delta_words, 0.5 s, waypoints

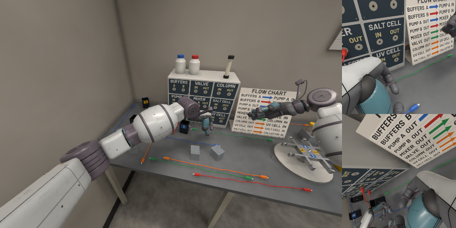R 409 371 528, -99 16 -4, 11 81 57, 7, tips 24 39 133, 27 77 135, 8 55 93. L 231 509 536, 39 88 -28, -43 -9 -90, 9, tips 24 -37 133, 26 -79 135, 9 -54 93. Base. Camera 1413, 0 58 82, 100 0 0

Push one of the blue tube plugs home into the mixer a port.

R up 1 tipaway 0 close 1t500500500i500500500m500500500 L right 19 down 70 near 5 tipaway 3 cw 3 tipright 3 open 1t500500500i500499500m500500499 B500500500
